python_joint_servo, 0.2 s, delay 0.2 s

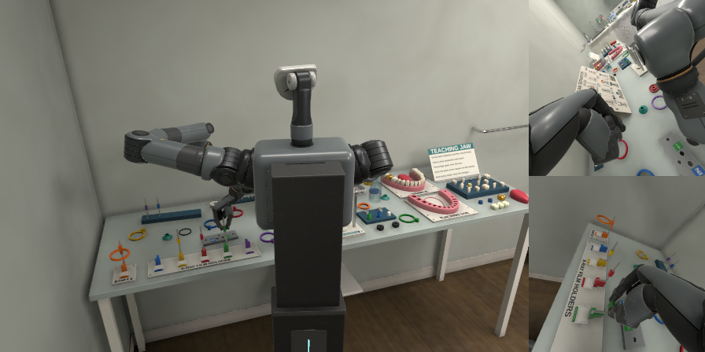R joints 53 -1 -75 92 49 -63 18, 311 293 965, -16 -5 -99, 13 99 -7, 0, tips 17 36 123, 24 56 124, 6 45 63, -14 43 56. L joints 27 102 -29 120 127 -55 -49, 468 300 1106, -1 1 -100, -35 94 1, 0, tips 24 -43 81, 23 -47 124, 6 -44 75, -13 -40 67. Torso joints 767. Base. Camera -1023 80 1754, 92 3 -40, 1 -100 -4
right.servo_j([0.931, -0.020, -1.317, 1.609, 0.863, -1.097, 0.312])
right.gripper.move(0.000)
right.move_thumb(0.017, 0.036, 0.123)
right.move_index(0.024, 0.056, 0.124)
right.move_middle(0.006, 0.045, 0.063)
right.move_ring(-0.014, 0.043, 0.056)
left.servo_j([0.476, 1.786, -0.512, 2.094, 2.221, -0.955, -0.857])
left.gripper.move(0.000)
left.move_thumb(0.024, -0.043, 0.081)
left.move_index(0.023, -0.047, 0.124)
left.move_middle(0.006, -0.044, 0.075)
left.move_ring(-0.013, -0.040, 0.067)
torso.move(0.767)
base.move(0.000, 0.000, 0.000)

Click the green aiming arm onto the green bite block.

right.servo_j([0.919, -0.016, -1.336, 1.613, 0.817, -1.056, 0.307])
right.move_thumb(0.023, 0.060, 0.113)
right.move_index(0.022, 0.034, 0.113)
right.move_ring(-0.013, 0.043, 0.056)
left.move_thumb(0.024, -0.044, 0.080)
left.move_index(0.023, -0.048, 0.124)
